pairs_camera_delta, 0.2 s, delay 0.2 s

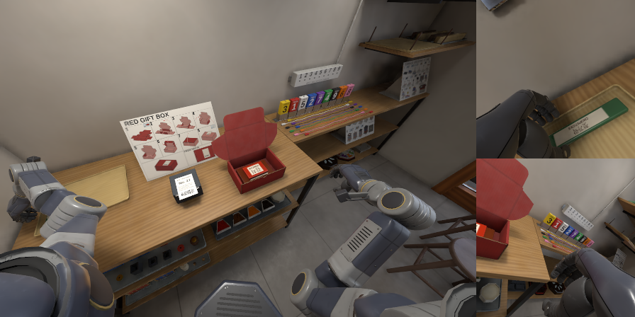R 349 86 572, 2 41 91, 6 -91 41, 36, tips 15 22 124, 21 72 125, 4 72 125, -12 72 122, -27 75 109. L -779 198 636, -7 59 80, 86 -37 35, 47, tips 15 -16 125, 21 -78 125, 4 -78 125, -13 -78 122, -27 -80 109. Base. Head 4 46. Camera 1473, 0 -69 -72

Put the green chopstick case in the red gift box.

R: position x=+0 y=+0 z=+0 grip=+1 thumb thumb_x=+0 thumb_y=+0 thumb_z=+0 index index_x=+0 index_y=+0 index_z=+0 middle middle_x=+0 middle_y=+0 middle_z=+0 little little_x=+0 little_y=+0 little_z=+0 | L: position x=+3 y=+25 z=+24 rotation rx=+0.5 ry=-0.4 rz=+0.3 grip=+1 thumb thumb_x=+0 thumb_y=+1 thumb_z=+0 index index_x=+0 index_y=-1 index_z=+0 middle middle_x=+0 middle_y=-1 middle_z=+0 ring ring_x=+0 ring_y=-1 ring_z=+0 little little_x=+0 little_y=-1 little_z=+0 | base forward=+0 left=+0 turn_left=+0.0 | head pan=-0.1 tilt=+0.0
